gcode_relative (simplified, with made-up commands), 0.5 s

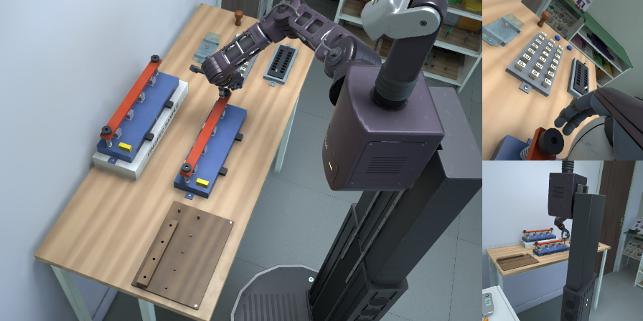R 297 -511 100, -1 0 -100, -58 -82 1, 37, tips 12 14 105, 20 64 106, 5 63 105, -8 34 53, -18 33 48. Base. Camera 405 624 1284, -9 -59 -80, -100 5 8

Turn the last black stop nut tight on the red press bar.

G91 G1 X-17.9 Y-4.8 Z23.6 A0.1 B-0.2 C13.1 S36.1
M100 (ring) 0.0 -0.3 1.2
M100 (little) -0.4 -0.2 1.1
